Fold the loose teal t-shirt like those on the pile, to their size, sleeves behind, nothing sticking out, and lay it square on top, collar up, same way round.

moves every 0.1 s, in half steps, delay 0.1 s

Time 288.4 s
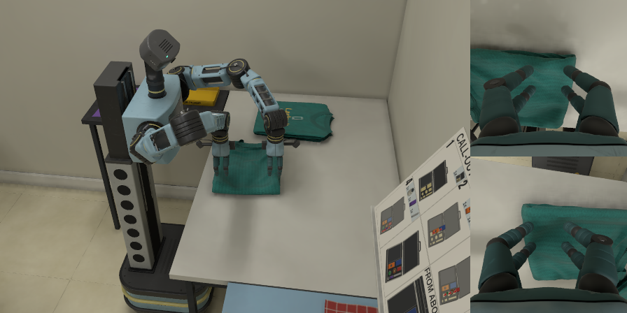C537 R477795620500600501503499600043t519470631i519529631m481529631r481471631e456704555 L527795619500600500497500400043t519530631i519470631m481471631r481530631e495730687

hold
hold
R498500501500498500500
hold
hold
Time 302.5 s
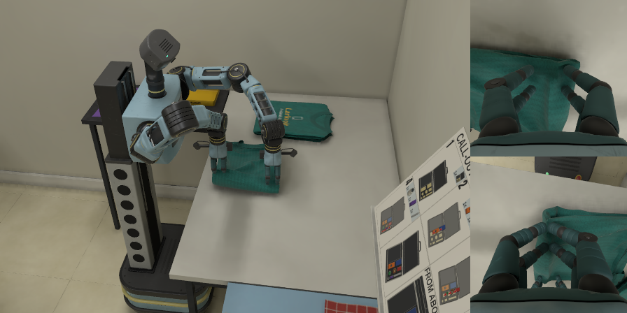C537 R475795617500600500501500600000t519491629i519506628m481508629r481493629e451698558 L525805617500600500499500400043t519530631i519470631m481470631r481530631e496734686

L497526502t500503500i500497500m500497500r500503500
L497522502
L499516503i500499500
L499508503500502500500
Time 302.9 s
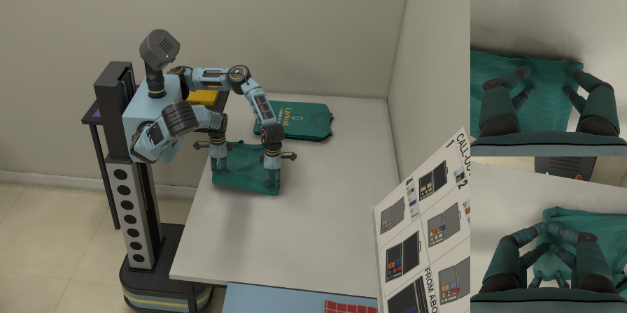C537 R475795617500600500501500600000t519491629i519506628m481508629r481493629e451698558 L525809617500600500499500400049t519533631i519467631m481468631r481532631e496736685

hold
hold
hold
L498500501i500501500m500501500
Lt500494499i500510498m500510498r500490498
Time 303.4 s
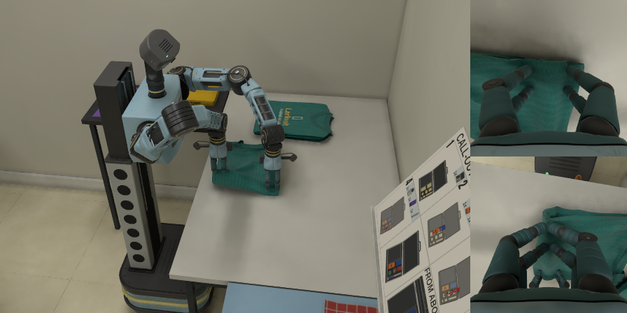C537 R475795617500600500501500600000t519491629i519506628m481508629r481493629e451698558 L525810617500600500498500400049t519533631i519467631m481467631r481533631e496736685

Lt500487498i500520496m500520496r500480496
Lt500483496i500525493m500525493r500475493
Lt500488498i500517496m500517496r500483496
Lt500494500i500507499m500507499r500493499
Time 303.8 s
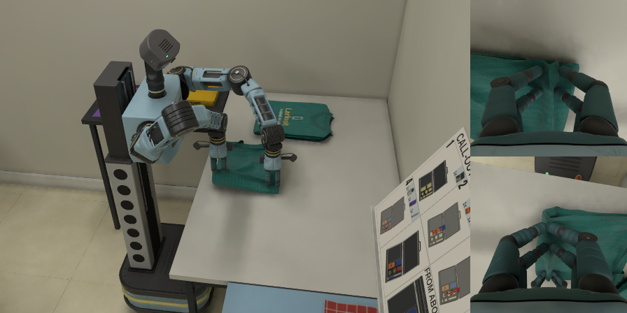C537 R475795617500600500501500600000t519491629i519506628m481508629r481493629e451698558 L525810617500600500498500400022t519521629i519484628m481484628r481517628e496737685

Li500500501m500500501r500500501
Lt500502501i500495502m500496502r500503502
Lt500506502i500489503m500490503r500510503
Lt500509502i500486503m500486503r500513503
Lt500508502i500488503r500512503
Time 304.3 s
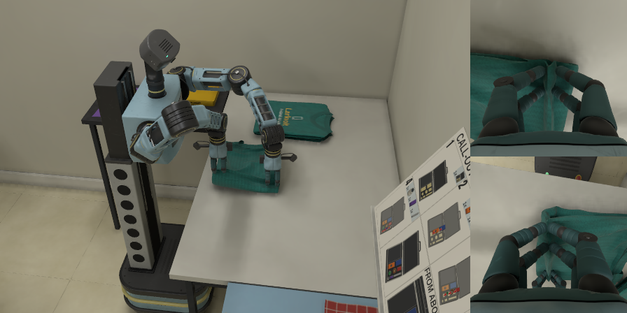C537 R475795617500600500501500600000t519491629i519506628m481508629r481493629e451698558 L525810617500600500498500400016t519518629i519486628m481486628r481514628e496737685

hold
Lt500499500i500499501m500499501r500502501
Lt500497499i500504499m500504500r500496499
Lt500493498i500511497m500510498r500489497
